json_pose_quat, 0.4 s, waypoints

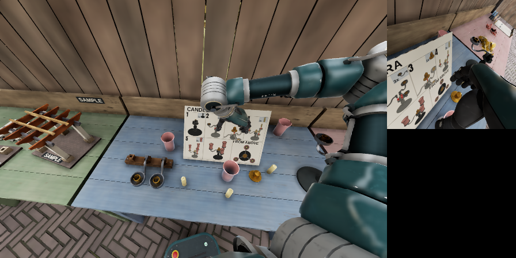R 447 -258 277, 15 -1 -99, -6 -100 0, 81, tips 15 -1 125, 21 94 125, 4 95 125, -12 95 122, -28 96 107. Base. Camera 130 -24 663, 66 -17 -74, -25 -97 0
{"arm": {"position": [0.447, -0.258, 0.277], "rotation": [0.003, 0.997, -0.030, 0.073], "gripper": 0.081, "thumb": [0.015, -0.001, 0.125], "index": [0.021, 0.094, 0.125], "middle": [0.004, 0.095, 0.125], "ring": [-0.012, 0.095, 0.122], "little": [-0.028, 0.096, 0.107]}, "base": [0.000, 0.000, 0.000]}

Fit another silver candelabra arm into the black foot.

{"arm": {"position": [0.452, -0.099, 0.252], "rotation": [-0.003, 0.978, 0.202, 0.046], "middle": [0.003, 0.094, 0.125]}}
